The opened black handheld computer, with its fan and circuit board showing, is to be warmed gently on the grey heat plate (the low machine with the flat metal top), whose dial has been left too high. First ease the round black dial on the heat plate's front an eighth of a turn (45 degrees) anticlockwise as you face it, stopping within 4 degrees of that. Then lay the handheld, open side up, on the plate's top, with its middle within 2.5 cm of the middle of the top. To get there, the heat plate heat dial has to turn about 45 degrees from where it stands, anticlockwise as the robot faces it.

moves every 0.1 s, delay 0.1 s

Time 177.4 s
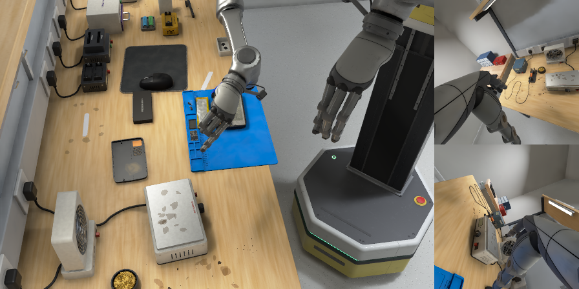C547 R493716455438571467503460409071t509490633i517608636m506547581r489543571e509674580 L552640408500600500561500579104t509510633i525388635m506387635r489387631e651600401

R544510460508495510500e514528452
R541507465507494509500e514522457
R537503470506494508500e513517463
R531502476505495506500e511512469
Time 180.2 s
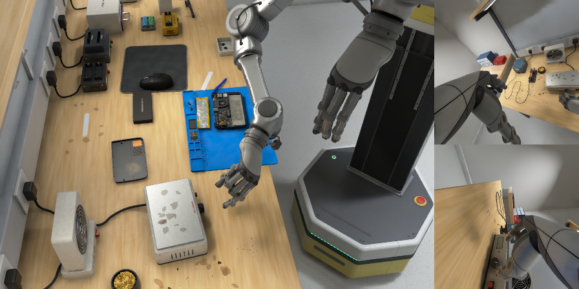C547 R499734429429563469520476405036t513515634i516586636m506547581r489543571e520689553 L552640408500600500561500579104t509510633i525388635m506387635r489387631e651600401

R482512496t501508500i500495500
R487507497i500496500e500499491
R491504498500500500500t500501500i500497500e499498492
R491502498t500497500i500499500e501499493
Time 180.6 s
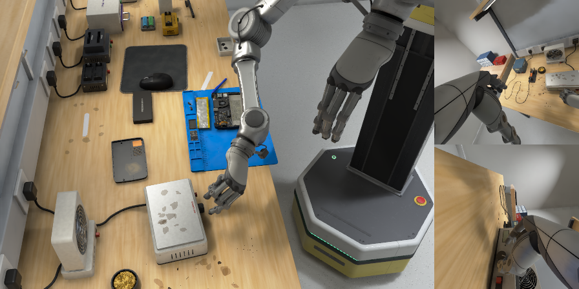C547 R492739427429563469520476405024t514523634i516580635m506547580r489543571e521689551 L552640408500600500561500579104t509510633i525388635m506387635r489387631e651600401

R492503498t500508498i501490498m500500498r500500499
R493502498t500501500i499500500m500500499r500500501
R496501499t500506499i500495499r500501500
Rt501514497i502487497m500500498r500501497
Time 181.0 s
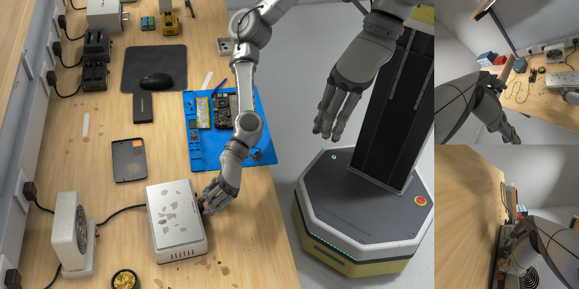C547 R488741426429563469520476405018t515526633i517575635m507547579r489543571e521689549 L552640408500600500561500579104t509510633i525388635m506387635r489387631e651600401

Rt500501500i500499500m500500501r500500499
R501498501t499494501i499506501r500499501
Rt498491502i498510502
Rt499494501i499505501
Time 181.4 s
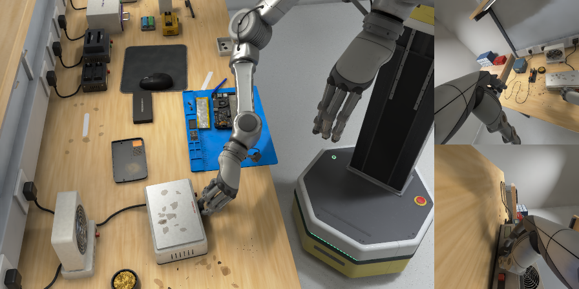C547 R488741426429563469520476405018t515527633i517575635m507547580r489543571e521689549 L552640408500600500561500579104t509510633i525388635m506387635r489387631e651600401

Rt501503501i500497501
Rt501507500
Ri500495500
Rt501506500i500493500
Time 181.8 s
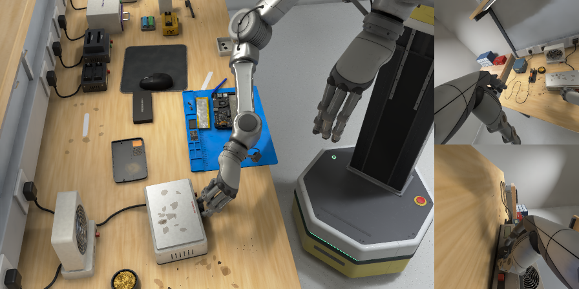C547 R488741426429563469520476405016t515528634i517574636m507547580r489543571e521689549 L552640408500600500561500579104t509510633i525388635m506387635r489387631e651600401

Rt501504500i500493500
Rt501504500i500494500
Rt500499500i501493500
Rt501508498i501491497m500500499r500500499
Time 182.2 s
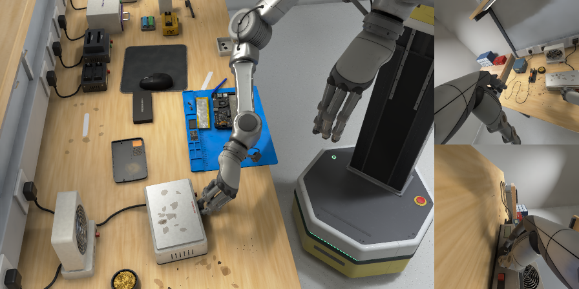C547 R488740426429563469520476405010t515531635i517569636m507547580r489543571e521689549 L552640408500600500561500579104t509510633i525388635m506387635r489387631e651600401

Rt501516495i502483494m500500497r500500497
Rt502524492i503478491
R501498500502500501500t502522493m500500497r500500497 L501499501
R501498500505500502500t502522493m500500497r500500497
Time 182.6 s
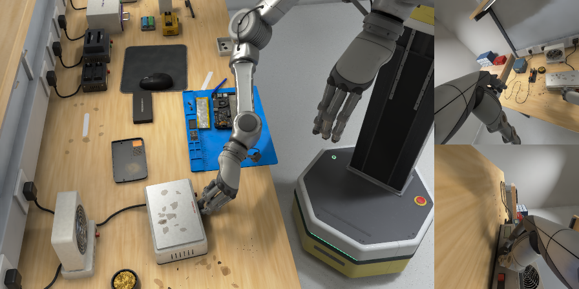C547 R488741426429563470520477405008t516533634i517567636m507547577r489543568e521689549 L552640408500600500561500579104t509510633i525388635m506387635r489387631e651600401

R501498499510500503500t502522493m500500497r500500497
R502498498515500504500t502522493m500500497r500500497
R502499498517500504500t502522493m500500497r500501497
R501499498518500504500t502522493m500500497r500501497
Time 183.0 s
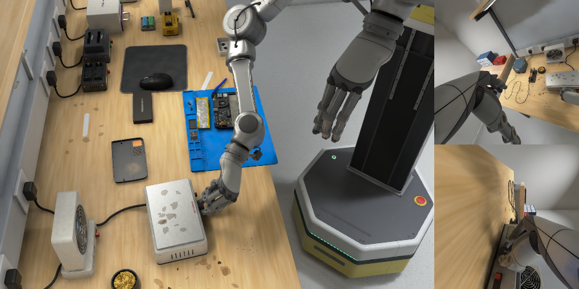C547 R488741426426564479521493402008t516533634i517566636m507548574r489543565e517683545 L552640408500600500561500579104t509510633i525388635m506387635r489387631e651600401

R501499498519501504500t502522493m500500497r500501497
R502499498519501504500t502522493m500500497
R502499498518500504500t502522493i504478492m500500497r500501498
R501500499518500505500t502522493m500500497
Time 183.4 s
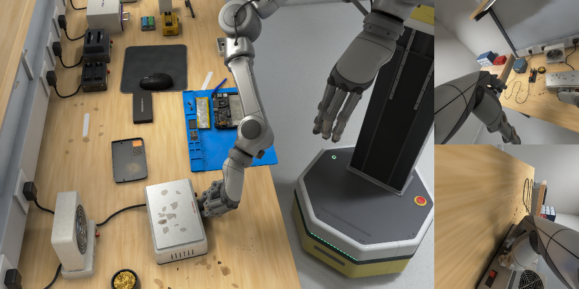C547 R488741425421562498520522405008t516533634i517567636m507548570r489545561e513672531 L552640408500600500561500579104t509510633i525388635m506387635r489387631e651600401

R501500499518500505500t502522493m500501498r500502499
R501500499518501504500t502522493
R501500499516501504500t502522493e509487470
R501500500513500503500t502522493
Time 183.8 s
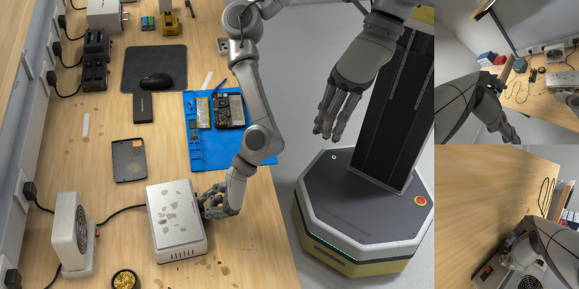C547 R488741425418556512518544412009t516533634i517567636m507549568r489546560e514667523 L552640408500600500561500579104t509510633i525388635m506387635r489387631e651600401

R501499500508500502500t502522493
R501499501t502522493
R501499502501500500500t502522493
Rt501521493
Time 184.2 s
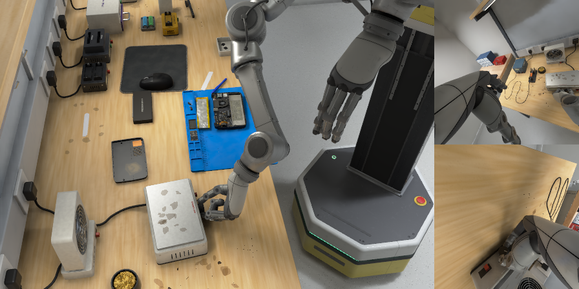C547 R488741425416552517517553417008t516533634i517567636m507549568r489547560e516664516 L552640408500600500561500579104t509510633i525388635m506387635r489387631e651600401

Rt502521493
Rt501511497i502488496
Rt500501500i500499500
Rt500499500i500501500
R500499501
Rt500499500i500500499
Rt500499500
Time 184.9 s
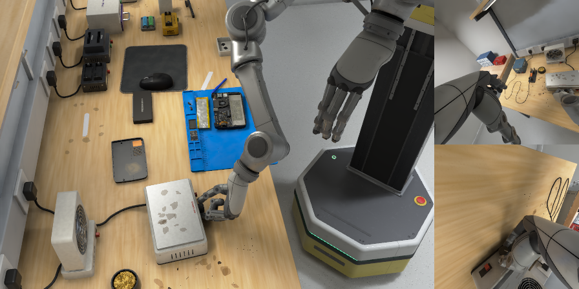C547 R488741425416552517517553417012t515531634i517570636m507549568r489547560e516664516 L552640408500600500561500579104t509510633i525388635m506387635r489387631e651600401

Rt499495500i500504500m500500501
Rt499493500i500508500m500501504r500498505
Rm500499507r500499506
Rt500497500i500503500m500500506r500499506
Ri499500500m500499506r500499506
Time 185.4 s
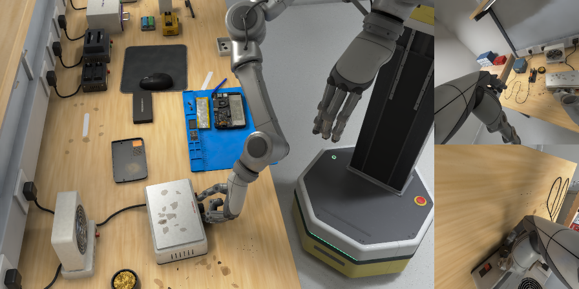C547 R488741425416552517517553417021t514525634i517577636m507549572r489545564e516664516 L552640408500600500561500579104t509510633i525388635m506387635r489387631e651600401

Rm500499505
R505495502499500500500m500500502r500499504
R513489504498501499500m500500502
R521481510495502498500m500500502
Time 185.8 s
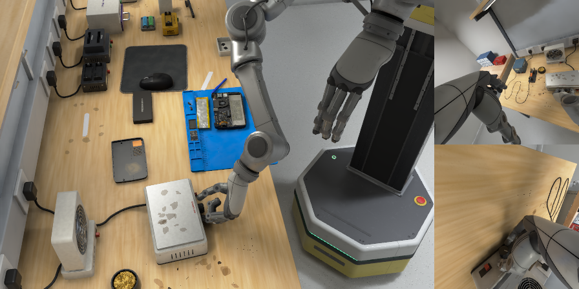C547 R489740425416552516517553417021t514525634i516577636m507548578r489544571e515664517 L552640407500600500561500579104t509510633i525388635m506387635r489387631e651600401

R528474517493505498500m500500502
R526475523491509497500m500500501
R516481526490513496500
R507489529490516496500
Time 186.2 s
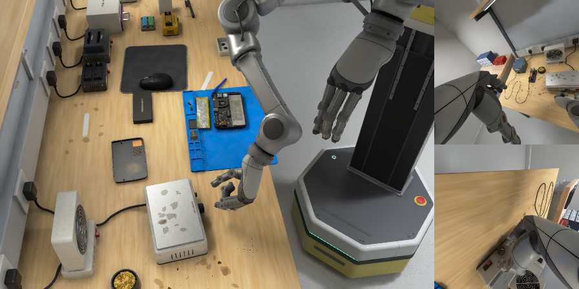C547 R499731433420558517511542410021t514525634i516577636m507547580r489544571e510664527 L552640408500600500561500579104t509510633i525388635m506387635r489387631e651600401

R502492530491517496500
R502493530491517496500e495506521
R502493529491517496500
R502492529491517496500
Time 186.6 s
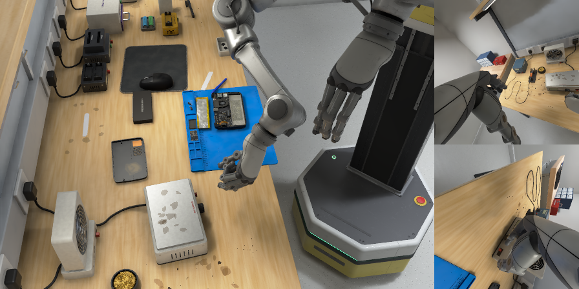C547 R501728445430566526492529405021t514525634i516577636m507547580r489544571e508667537 L552640408500600500561500579104t509510633i525388635m506387635r489387631e651600401

R503493530491516496500
R502493530491516496500
R502495530491517495500
R502496530491517496500
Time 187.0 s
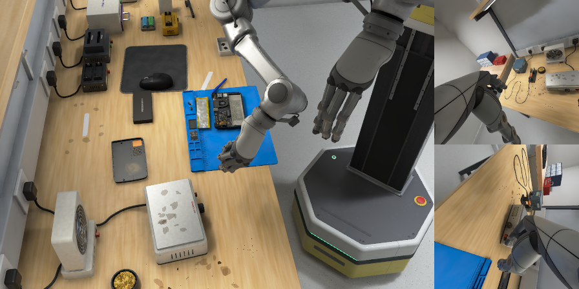C547 R502726457441574532471517406021t514525634i516577636m507547580r489544571e507671548 L552640408500600500561500579104t509510633i525388635m506387635r489387631e651600401

R502496531491517496500e500506523
R502497531491516496500
R502497530491516496500
R502498531491517496500
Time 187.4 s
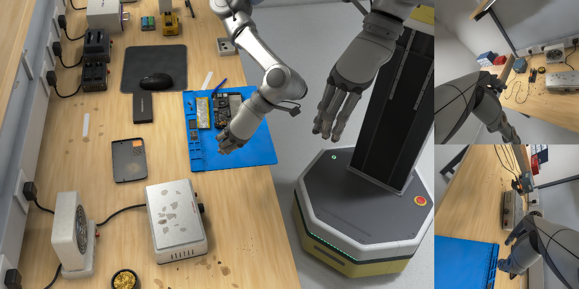C547 R503725470454583533450507414021t514525634i516577636m507547580r489544571e508674560 L552640408500600500561500579104t509510633i525388635m506387635r489387631e651600401

R502499531491517496500
R502500530491516496500
R502500530491516496500
R502501531491516495500
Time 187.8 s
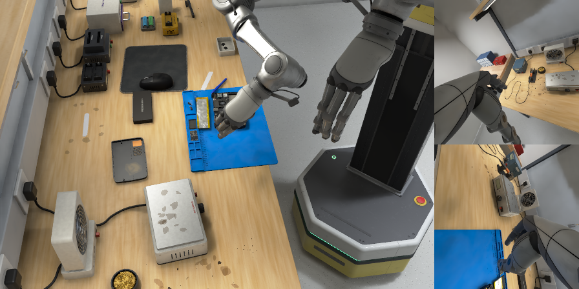C547 R504725481466589531434500425021t514525634i516577636m507547580r489544571e509676569 L552640408500600500561500579104t509510633i525388635m506387635r489387631e651600401

R503502531491516495500e507504527
R503502530491517496500
R502502530491517496500
R502502530491516496500
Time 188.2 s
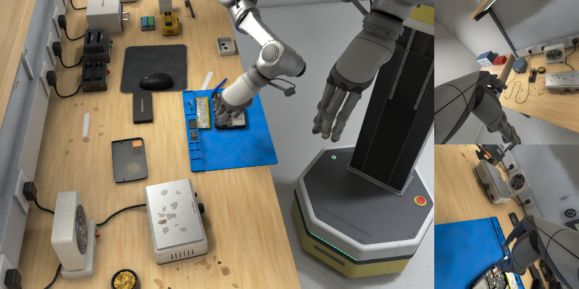C547 R505726495481595523416496446021t514525634i516577636m507547580r489544571e514679585 L552640408500600500561500579104t509510633i525388635m506387635r489387631e651600401

R503503530491516496500
R503503531492516496500
R503503532491516495500e513500530
R503503531491516496500e512498530
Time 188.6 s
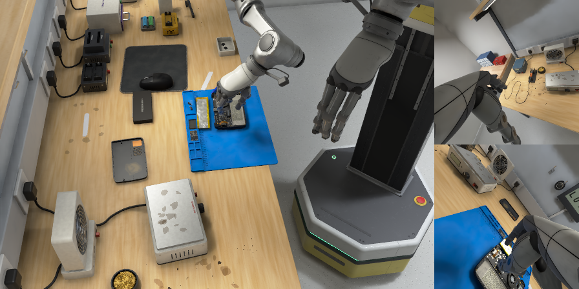C547 R506728507492599514406497467021t514525634i516577636m507547580r489544571e519680598 L552640408500600500561500579104t509510633i525388635m506387635r489387631e651600401

R503503531491516496500
R503502527493514497500
R503502521494511497500
R502501513497507498500
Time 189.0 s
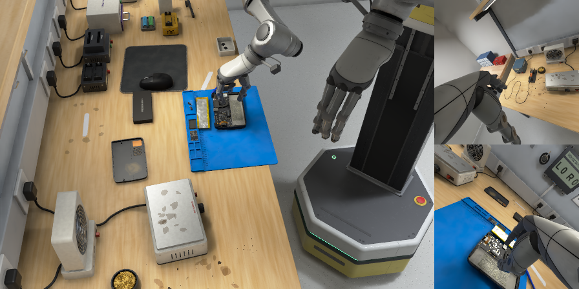C547 R507729519499600502401499488021t514525634i516577636m507547580r489544571e525679610 L552640408500600500561500579104t509510633i525388635m506387635r489387631e651600401

hold
R501499501
hold
hold
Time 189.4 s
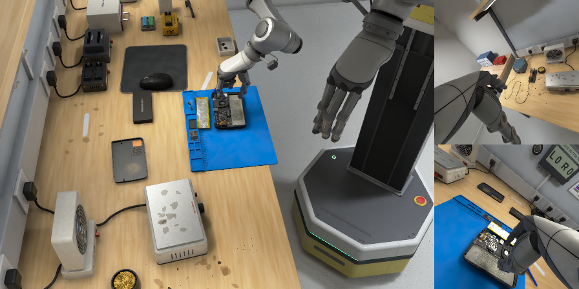C547 R507730521501600500400501493021t514525634i516577636m507547580r489544571e526679611 L552640408500600500561500579104t509510633i525388635m506387635r489387631e651600401

Ri500501500m500500501
Rt499492501i501510501m499500512r500499505
Rt497480501i502522501m498511534r499501526
Rt495470499i505527500m498540550r498529554
Rt496473498i507524498m498560542r498559553
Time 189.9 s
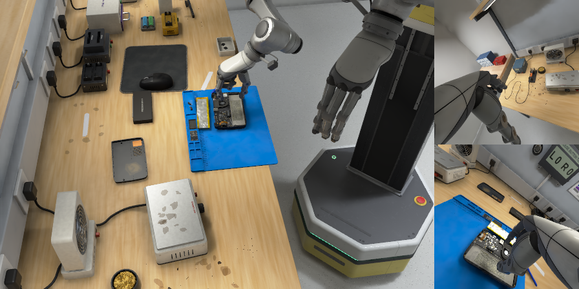C547 R507730521501600501400501493034t513517635i517587637m506547594r489542579e526679611 L552640408500600500561500579104t509510633i525388635m506387635r489387631e651600401

Ri507514498m501549521r499561532
Ri504507499m502530504r501544507
Rm502512499r501519499
Rr501509499
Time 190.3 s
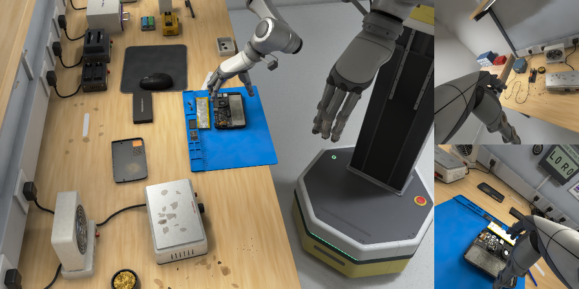C547 R507730521501600501400501493104t509491633i525612635m506609636r488608632e526679611 L552640408500600500561500579104t509510633i525388635m506387635r489387631e651600401

R501503500
R501510498499500501500m500501500
R502518497
R502523498
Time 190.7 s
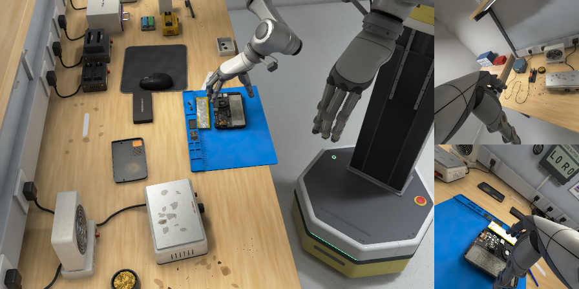C547 R507733520500600500400500493104t509490633i525611635m507613635r488613632e528681611 L552640408500600500561500579104t509510633i525388635m506387635r489387631e651600401

R501522499e504506497
R501517499
R501512500
R501509500
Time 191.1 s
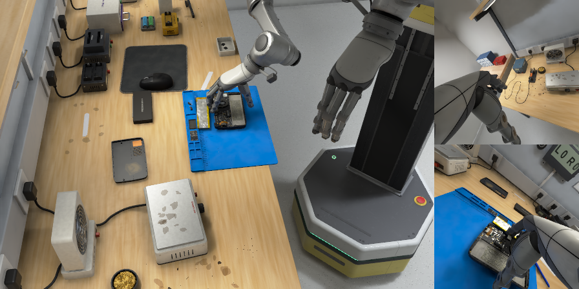C547 R507741520500600500400500493104t509490633i525611635m507614635r488613632e529683610 L552640408500600500561500579104t509510633i525388635m506387635r489387631e651600401

R502506500
R502503500i500501500m500498501
hold
hold
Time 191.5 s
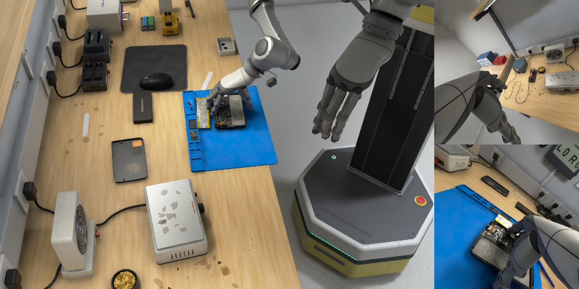C547 R507743520499600500400499493104t509490633i525613635m507614635r488613632e530684610 L552640408500600500561500579104t509510633i525388635m506387635r489387631e651600401

Rm500498500
Rt501505501i500498501m500499500r500497500
Rt501507501r500495500
Rr500499500
Rt501504500i500499500r500501500
Rt500503500
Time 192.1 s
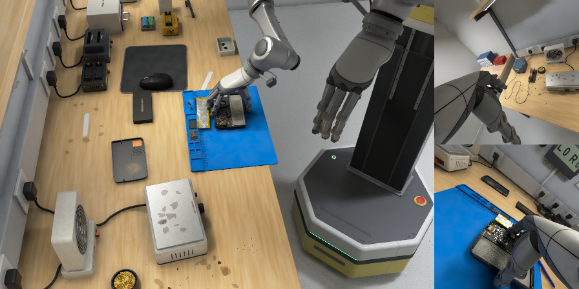C547 R507744520500600500400500493099t510498634i525613635m507613635r488612631e530684610 L552640408500600500561500579104t509510633i525388635m506387635r489387631e651600401

hold
Rt501503500
hold
Rt500503500
Rt500503500i500497501m500498500r500499500
Rt500515501i500491503m500495501r500498500
Rt501526500i499485504m500491501r500496501
R502495501t501529499i499483504m500491501r500496501
R502488501t501529498i499482503m500491500r500495501
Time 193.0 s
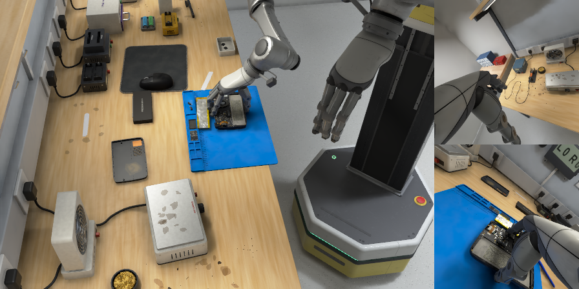C547 R507743520500600500400500493092t511503634i525611635m507611636r488611632e530684610 L552640408500600500561500579104t509510633i525388635m506387635r489387631e651600401

R500478497t501529498m500491500r500497501
R498470492t501529498i499483503e487493491
R496469488t501529498
R496475488t501529498
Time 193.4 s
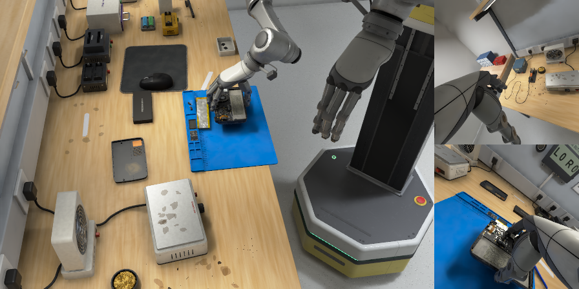C547 R506734517500600500400500493091t511503634i525610635m507610636r488611632e526682608 L552640408500600500561500579104t509510633i525388635m506387635r489387631e651600401

R498484490t501529498
R500492495t501529498
Rt501529498
Rt501529498
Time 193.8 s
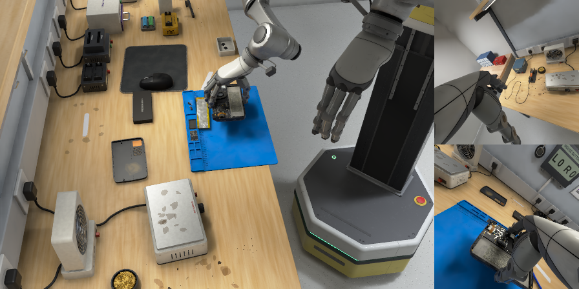C547 R505730514500600500400500493091t511503634i525610635m507610636r488611632e525682605 L552640408500600500561500579104t509510633i525388635m506387635r489387631e651600401

Rt500529498
R500496496500499501500t500529498
R497492488t500529498
R493486477500499500500t500529498
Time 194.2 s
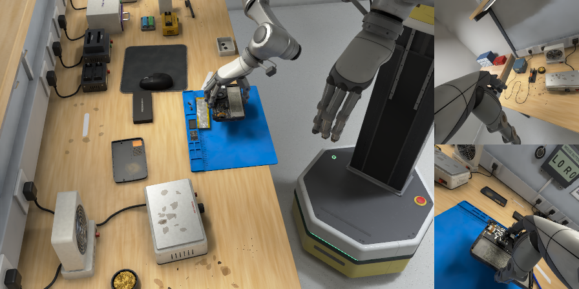C547 R505729512500600500400499492091t511503634i525610635m507610636r488611632e524682603 L552640408500600500561500579104t509510633i525388635m506387635r489387631e651600401

R490481466500498500500t500529498
R488479457t500529498e482501456
R486479453500498501500t500529498
R485481451500497501500t500529498
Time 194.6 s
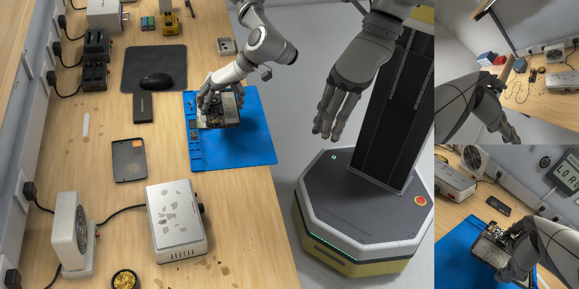C547 R500723498500600500401500490091t511503634i525610635m507610636r488611632e520683592 L552640408500600500561500579104t509510633i525388635m506387635r489387631e651600401

R485485451500497500500t500529498r501498500
R485488450500497500500t500529498e490497451
R485491450499497501500t500529498e491494451
R485493449499497501500t500529498r500497500e494493452
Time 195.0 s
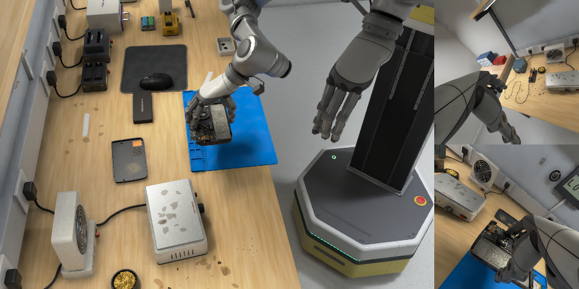C547 R493718478500600500401500485091t511503634i525610635m507610636r489611632e514683572 L552640408500600500561500579104t509510633i525388635m506387635r489387631e651600401

R485496449t500529498e497493452
R485497449499498501500t500529498e499492451
R485499449499497501500t500529498r500496501e501491452
R484499449499497501500t500529498i499484503e503489452
